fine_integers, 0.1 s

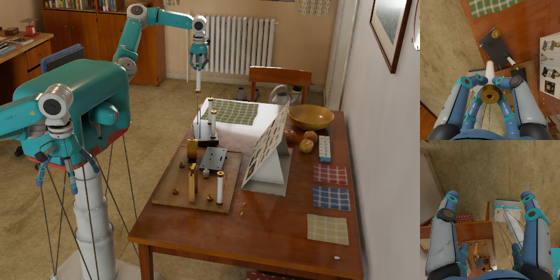R 359 -482 1209, -1 0 -100, -76 65 1, 126, tips 0 -73 123, 72 0 123, 0 72 123, -72 0 123. L 229 649 1127, -1 -1 -100, 79 61 -1, 15, tips 0 14 122, 14 0 122, 0 -14 122, -14 0 122. Base. Camera 1064 -1227 1847, -33 81 -48, 92 39 2
35946,-48238,120903,13174,-28456,-82,12610,0,-7257,12321,7238,0,12328,0,7238,12328,-7238,0,12328,22923,64903,112689,-13885,-28144,165,1497,0,1403,12193,1413,0,12227,0,-1433,12170,-1417,0,12224,0,0,0

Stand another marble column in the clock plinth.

35962,-48253,120893,13172,-28455,-80,12610,0,-7253,12323,7235,0,12329,0,7235,12329,-7235,0,12329,20551,68485,111993,-12517,-28757,134,0,0,368,11652,-377,0,11213,0,208,11292,357,0,11253,0,2,-1
